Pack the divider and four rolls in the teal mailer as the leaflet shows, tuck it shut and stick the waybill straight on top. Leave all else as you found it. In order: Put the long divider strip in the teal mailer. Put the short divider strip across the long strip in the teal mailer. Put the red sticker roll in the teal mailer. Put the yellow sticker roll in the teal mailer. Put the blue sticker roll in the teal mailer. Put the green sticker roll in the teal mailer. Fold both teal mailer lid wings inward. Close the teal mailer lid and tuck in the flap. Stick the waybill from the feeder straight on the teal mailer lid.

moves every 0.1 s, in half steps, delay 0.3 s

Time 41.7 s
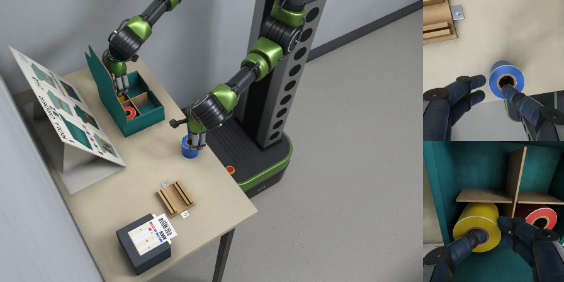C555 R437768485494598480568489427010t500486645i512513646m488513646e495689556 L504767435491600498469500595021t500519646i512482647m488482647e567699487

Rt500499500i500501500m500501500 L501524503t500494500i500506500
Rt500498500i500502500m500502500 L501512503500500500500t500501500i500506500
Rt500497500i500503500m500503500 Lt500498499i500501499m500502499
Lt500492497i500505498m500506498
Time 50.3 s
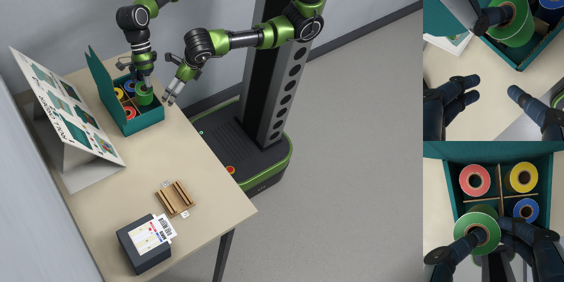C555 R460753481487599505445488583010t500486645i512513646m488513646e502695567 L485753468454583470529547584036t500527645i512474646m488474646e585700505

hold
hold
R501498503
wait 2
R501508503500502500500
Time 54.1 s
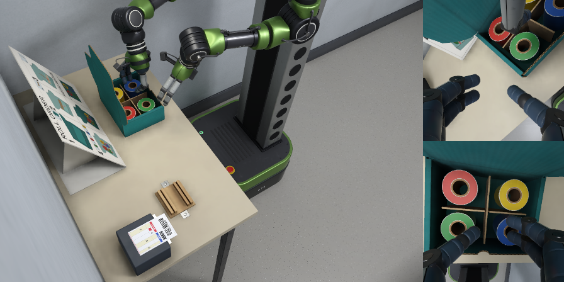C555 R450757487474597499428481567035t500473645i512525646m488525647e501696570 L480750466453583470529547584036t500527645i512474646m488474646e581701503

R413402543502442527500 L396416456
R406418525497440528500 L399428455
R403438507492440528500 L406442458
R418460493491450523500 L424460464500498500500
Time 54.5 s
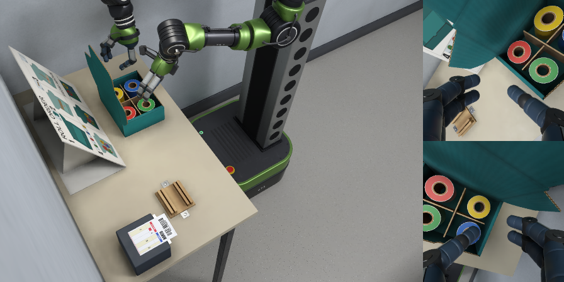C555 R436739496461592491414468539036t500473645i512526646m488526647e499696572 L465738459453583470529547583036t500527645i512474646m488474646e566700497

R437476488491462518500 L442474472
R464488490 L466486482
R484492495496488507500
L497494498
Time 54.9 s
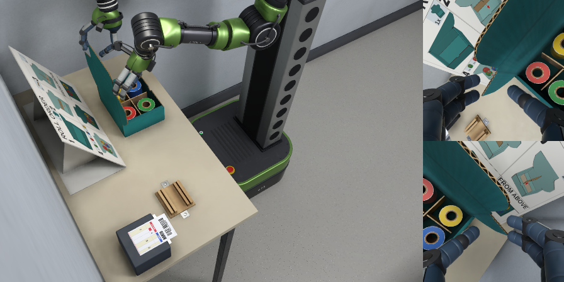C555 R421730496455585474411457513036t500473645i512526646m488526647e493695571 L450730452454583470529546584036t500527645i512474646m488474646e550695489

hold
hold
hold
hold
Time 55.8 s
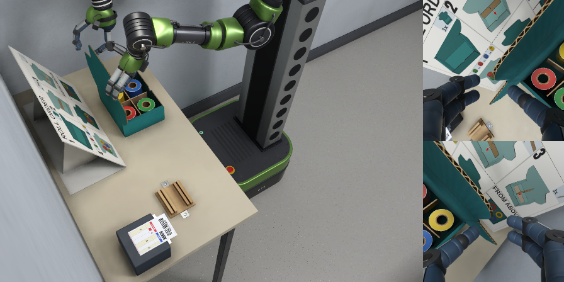C555 R418729495453583469412453508036t500473645i512526646m488526647e491694571 L447729451454583470529547584036t500527645i512474646m488474646e545694487

R506542501491518495500 L503540502508486507500
R511528504481536489500 L508532507516472512500
R521512508468558479500 L513516513529450518500
R528498512456578472500 L519500519539432524500
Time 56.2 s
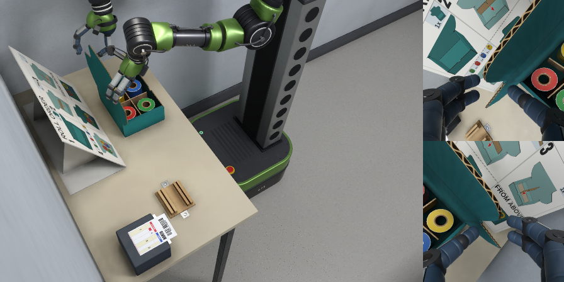C555 R417734495454583469412454508036t500473645i512526646m488526647e492694571 L446734451453583470528547584036t500527645i512474646m488474646e546694487

R535492519449594465500 L526492523548416529500
R539490521445602460500 L531490526551408531500
R544494520449596460500 L533492527552408529500
R548498513454586463500 L531494530549414527500
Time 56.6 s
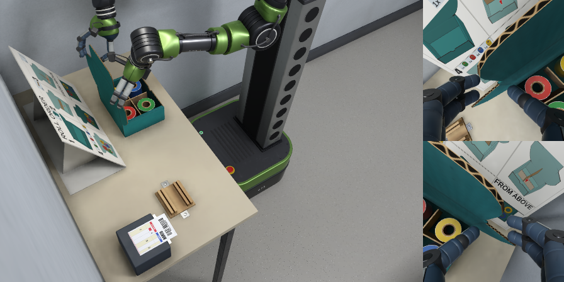C555 R419738495453583470413462531036t500473645i512526646m488526647e496696575 L447738451454583470510539592036t500527645i512474646m488474646e551696489

R555504502465566472500m500497499 L526500539542426523500t500499500
R560508494477546479500 L521504547534442518500m500502500
R554510488487526487500m500495498 L515508553523462512500m500503500
R544508485495512492500m500493498 L509514555509480508500t500496500i500503500m500502499
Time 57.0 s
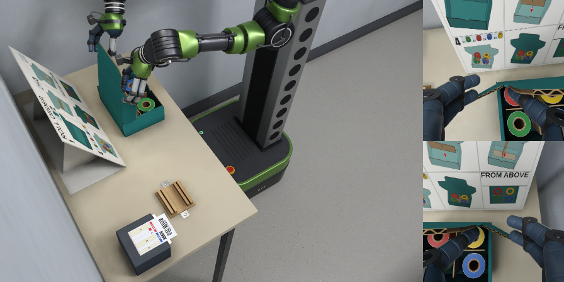C555 R426736498455585472443497582038t500473645i512526646m488529647e506699585 L453737456456585470454507589037t500528645i512474646m488472647e563699494

R529504487m500492498 L509524547492498514500t500495500i500504500m500503499
R517502491m500492499 L510534538475512522500t500495500m500502499
Rm500492499 L511542528464520529500t500495500i500504500m500501499
Rm500492499 L514542520459524534500t500495500i500499500m500501500
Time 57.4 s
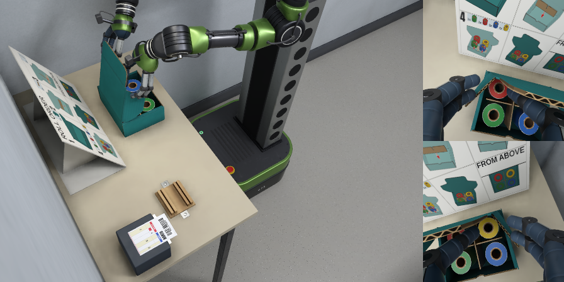C555 R433738497457586472461510592038t500473645i512526646m488530647e512700589 L455737462457586472434491574038t500526645i512474646m488469648e571700499

Rm500492499 L513540510462526533500t500495500i500501500
L512536503466526533500t500495500
L510530495473528533500t500495500i500501500
L510526492477526531500t500495500
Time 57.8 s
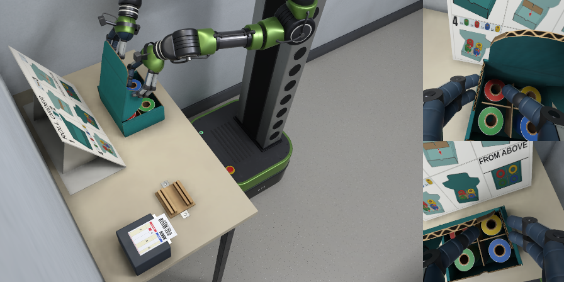C555 R436738496458587473462510592037t500473645i512526646m488527647e513700589 L456743468443573463439494579030t500519645i512474647m488470646e580701502

Rm500496499 L508520491482524526500t500495500i500502499
L507516492485518521500t500495500
Rm500497499 L505510496489512514500t500495500i500502499
Lt500495500i500501500
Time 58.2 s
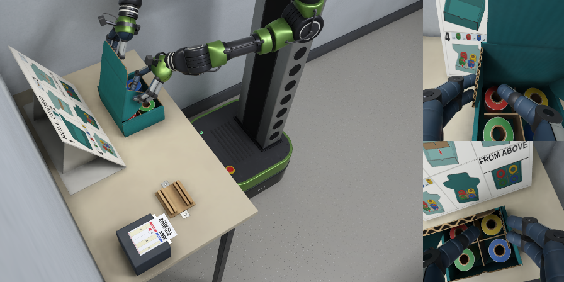C555 R436738496458587473462510592035t500473645i512526646m488524647e513700589 L457747467426556462453498588026t500513645i512472647m488470647e585700505

Lt500496498i500505499m500505499
Rm500498499 Lt500488493i500513497m500513497
Lt500481487i500520494m500520494
Lt500482488i500520493m500519494
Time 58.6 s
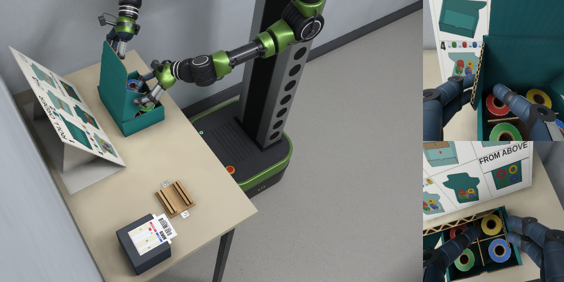C555 R436738496458587473462510592035t500473645i512526646m488524646e513700589 L457749466419546464460500591020t500508645i512472647m488470647e585700505

Rm500498499 Lt500487492i500518494m500515495
Lt500489494
Rm500498500
R503498502 L501498505t500488494
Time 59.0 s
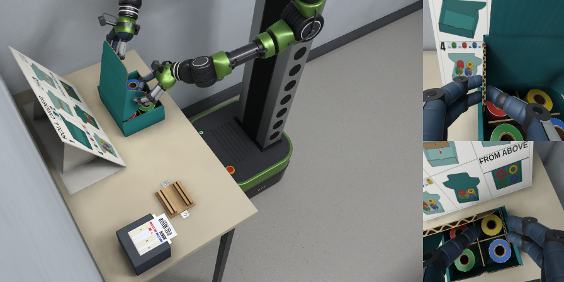C555 R436738496458587473462510592036t500473645i512526646m488525646e513700589 L457750466418545464460500592000t500496638i512479645m488480644e585700505

R505500503499500502500 L502500508t500488493i500517494m500514496
R509504508497500505500 L503504511501502503500i500518494
R518512513491500511500 L505510515498502508500
R528522519485500521500 L512520519493502515500
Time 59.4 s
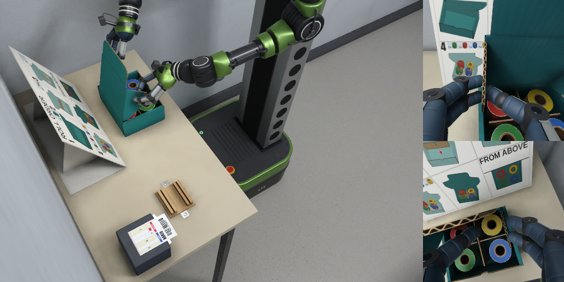C555 R436738496458587473462510592037t500473645i512526646m488526646e513700589 L457749466418545464460500592000t500495639i512480645m488480644e585700505

R542534527475500534500 L521532524488502528500
R549544534469500544500 L527544525486502536500
R550550537468500549500 L529548522484500539500
R545550538468502549500 L527548516485500537500m500516494
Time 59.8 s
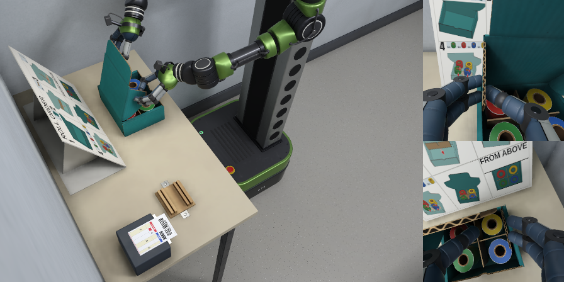C555 R439741498452582468461512591037t500473645i512526646m488526647e517701593 L458751468416540464460500592000t500495639i512479646m488480645e586700506

R543542545475502541500 L522544511485500533500
R547526554481504531500 L518538509488500528500
R556498562489500519500m500496499 L513526505491500518500
R563468561493494512500t500496500i500504500m500502500 L508514502496500511500
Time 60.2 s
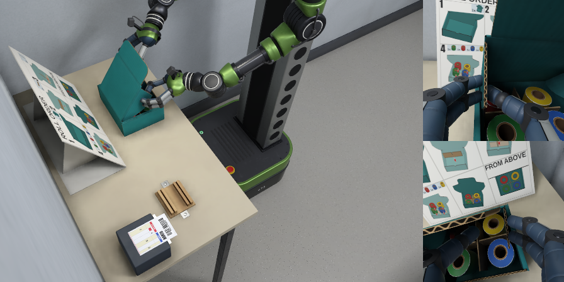C555 R445747501436563456456517588037t500473645i512526646m488527647e528699606 L462757471410521462461500592000t500495640i512480645m488480645e586700505

R571426545493476515500m500506500
R572390520494460522500i500504500
R565372485500440535500 Lt500485491m500516494
R554370457509428547500
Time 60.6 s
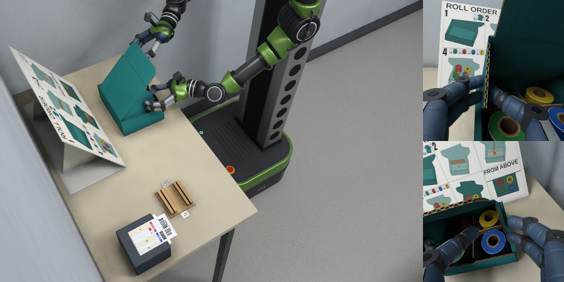C555 R455747511429550451453519586039t500471645i512528646m488525646e535696617 L464761471408506461460500592000t500496640i512481645m488480645e582700504

R535392442525418559500
R514420438540414569500
R484454446556414573500
R455482459570416574500
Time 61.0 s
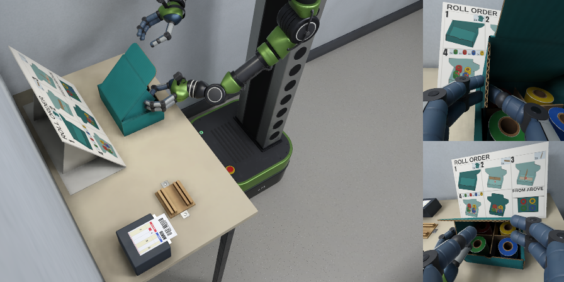C555 R465727508440537430426506567045t500469645i512530646m488530646e543692623 L464761471408506460460500592000t500496641i512481645m488481645e581701503

R431504468582418573500
R418516469589422570500
R433520464578430556500
R457520458560440543500
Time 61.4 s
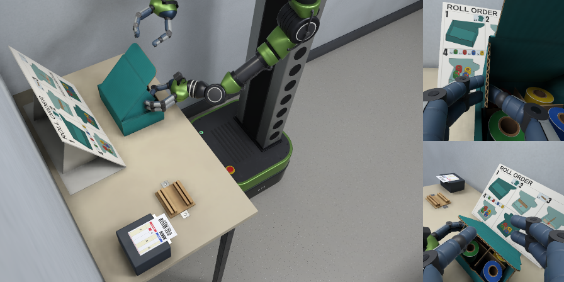C555 R465719500459537417411464528045t500469645i512531646m488530646e535698610 L464761471408506460460500592000t500496641i512481645m488481645e581701503

R483514466538458525500
R496506479
hold
hold
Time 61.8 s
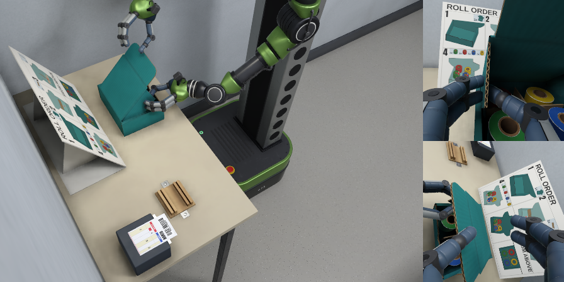C555 R455723494475560424429435472045t500469645i512531646m488530646e515701591 L464761471408506460460500592000t500496641i512481645m488481645e582700503

R500500500502500501500
hold
hold
R505504503
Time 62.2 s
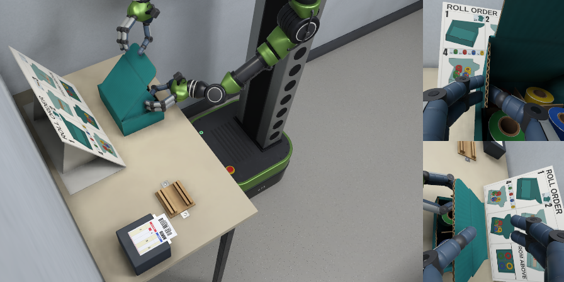C555 R454724492479565427436435460045t500469645i512531646m488530646e511700587 L464761471408506460460500592000t500496641i512481645m488481645e582701503

R509512508500502500500 Lt500484490i500516495
R515522514
R522532518500502500500
R526538518
R526544518 L502502501
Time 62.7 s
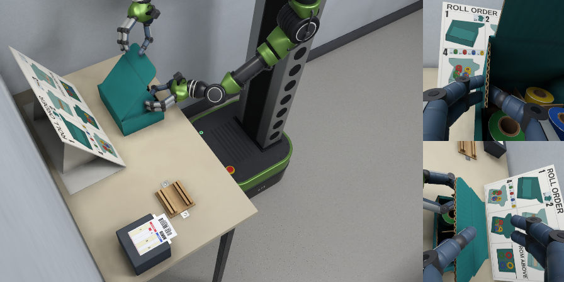C555 R455725492479565427436435460045t500469645i512531646m488530646e511700587 L464761471408506460460500592000t500496641i512481645m488481645e582701503

R523552516 L500500500501500498500
R520558514t500497501
R511562509t500496501 L500498500
R505560503t500495501 Lt500487492i500512496m500512495
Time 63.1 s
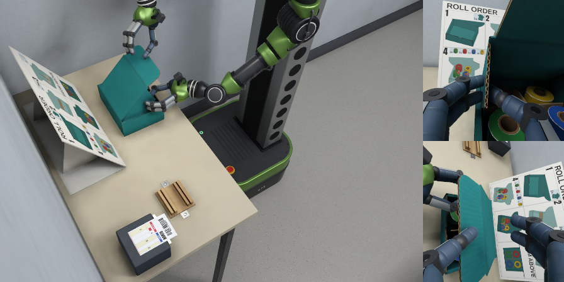C555 R458731495479565427436435460043t500471645i512531646m488530646e515701591 L465762471408506460460500592000t500496641i512481646m488481645e582701503

R502552501t500494501 Lt500496498i500504499m500504499
R500540500t500493501 L501498498t500501500i500499500m500499500
R500526500t500492501 Lt500502500i500498500m500498500
Lt500503500i500497500m500497500
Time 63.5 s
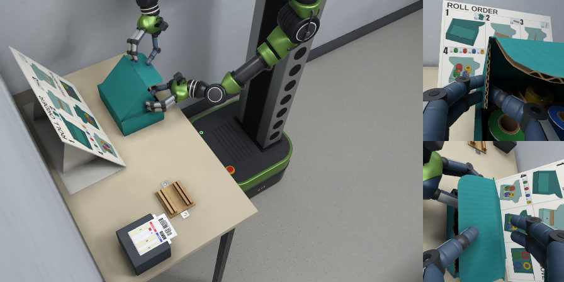C555 R460740496478565427436435460041t500472645i512531646m488530646e517701594 L465762471409507460460500592000t500496641i512481646m488481645e582701503

Rt500494501 Lt500504500i500496500m500496500
Lt500520502i500494500m500494500
Lt500521503i500497501m500497501
Rt500499500 Lt500517503i500500501m500500501
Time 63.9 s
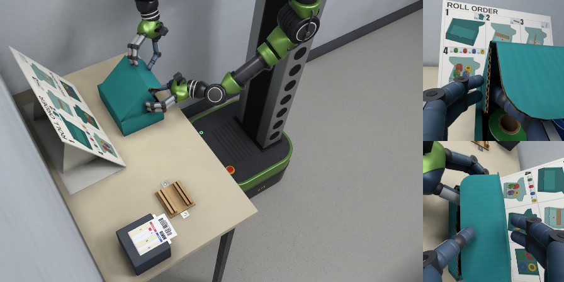C555 R460744496479565427435435460046t500467645i512531646m488530646e517701594 L464762471408507460460500592003t500499642i512479646m488479646e582701503

Rt500500501 L505500503i500504501m500504501
Rt500501500 L515500509m500505500
Rt500502500 L531502519i500503500
L549502527498502499500
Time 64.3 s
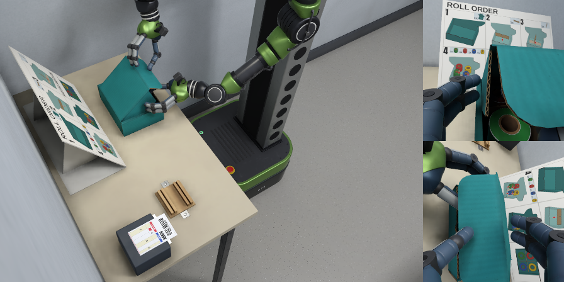C555 R460744496479565428435435460049t500465646i512531646m488530646e517701594 L464761471408507460460500592027t500519644i512475646m488474646e582701503

Rt500503500 L564504534498504499500t500498501i500503500m500503500
L565502532494514494500t500496499i500504499m500504499
Rt500503499 L557502525493526489500t500498500i500502500m500502500
L544500517502542480500i500501500m500501500
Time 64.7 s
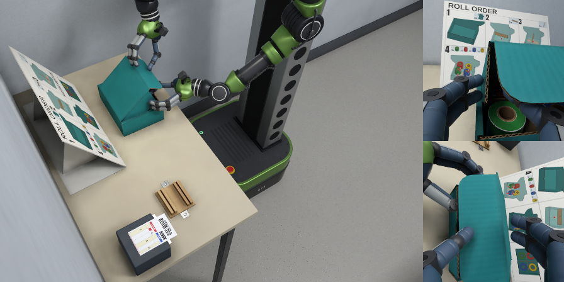C555 R460744496479566428435435460048t500466646i512531646m488530646e517701594 L469762474408507461461501592026t500521645i512479647m488479647e585700505

Rt500502499 L534500506514552469500
Rt500502500 L523500488530562450500
L514502464537564434500
L492506432527556423500
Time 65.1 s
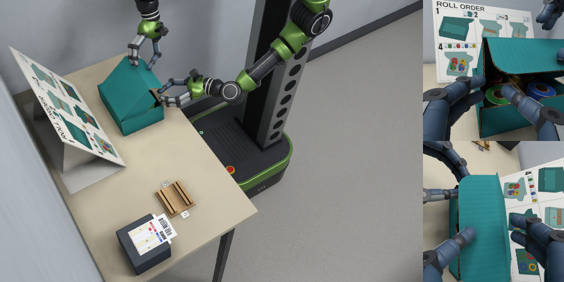C555 R460744496479565427435435460045t500468645i512531646m488530646e517701594 L478762478404513475476503597021t500519645i512481647m488481646e592699510

L469510411509544424500
L456516418494528440500
R498502499 L456522441488514462500
R498508499t500500501 L471524471491506480500
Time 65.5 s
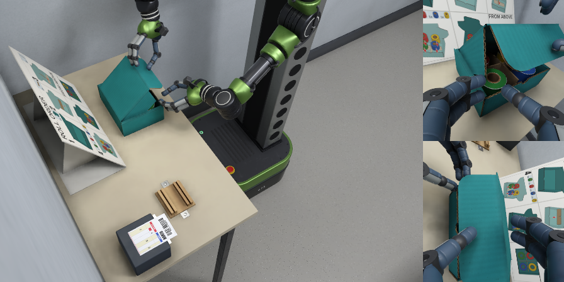C555 R460744496479565427435435460044t500469645i512531646m488530646e517701594 L479763474411545511507489599021t500519645i512481647m488481646e583700507

R498518499 L485520491
R495530497499502502500 L496514500
R490540494
R485544491494504506500t500499500
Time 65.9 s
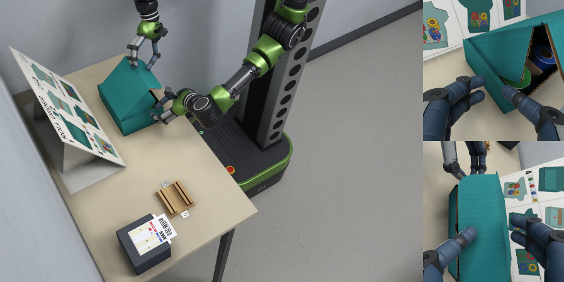C555 R459744495479566428435435460044t500469645i512531646m488530646e517701594 L473767464424563517514491599021t500519645i512481647m488481646e570700494

R482544491489506510500t500499500 Lt500501501
R487538495483510513500t500498500
R491530499481510516500 L499506502
R496520502486508512500
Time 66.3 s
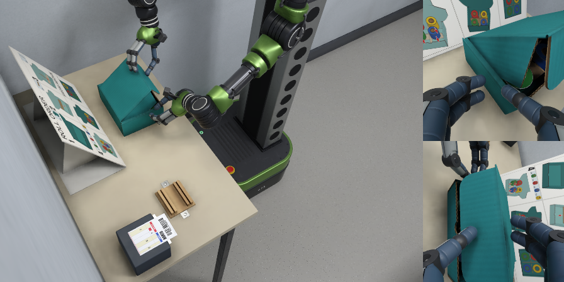C555 R458750495477564427436433462044t500469646i512531646m488530646e517701593 L473768464424563516515492599021t500519645i512481647m488481646e569700493

hold
hold
hold
hold
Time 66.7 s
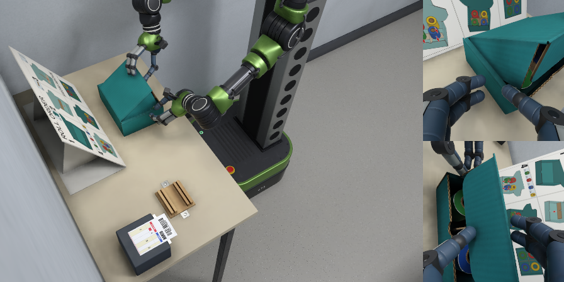C555 R456755494469556423439426471046t500468646i512531646m488530646e519701596 L473768464424563517515491599021t500520645i512481647m488481646e569700493

R502504501495502504500
R502508504490504508500t500501500m500500501
R504514505491504507500
R503520502498500499500m500499500
R504522498514492488500m500497500
